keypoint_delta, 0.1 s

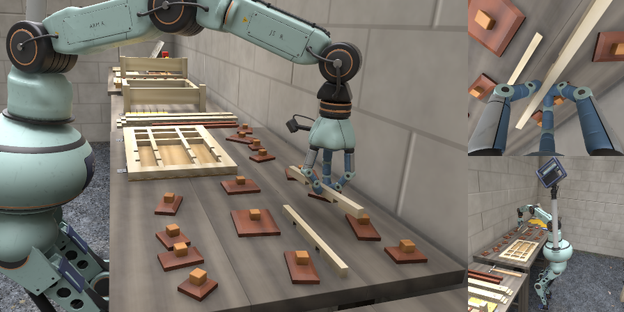R 202 307 742, 0 100 -1, 92 0 38, 8, tips 0 -17 145, 6 8 141, -5 8 141. Base. Camera 388, 1 32 95, 100 -4 0

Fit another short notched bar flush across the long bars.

R489500509506500505493500497t500520489i484487487m516487487 B500500500
